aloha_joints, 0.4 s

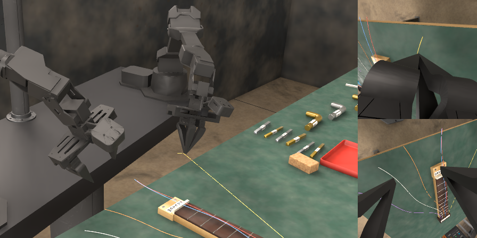R joints 14 -18 128 24 56 15, 335 -327 982, 18 40 -90, 16 89 43, 66. L joints 54 45 49 12 67 25, 394 -55 920, 4 -38 -92, 44 84 -33, 0. Camera 860 -1053 1490, -41 82 -41, 88 47 6
[0.941, 0.784, 0.860, 0.212, 1.162, 0.445, 0.00, 0.252, -0.320, 2.227, 0.426, 0.980, 0.262, 1.00]

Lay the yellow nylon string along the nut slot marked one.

[1.031, 0.848, 0.802, 0.264, 0.971, 0.698, 0.00, 0.252, -0.321, 2.227, 0.426, 0.980, 0.262, 1.00]
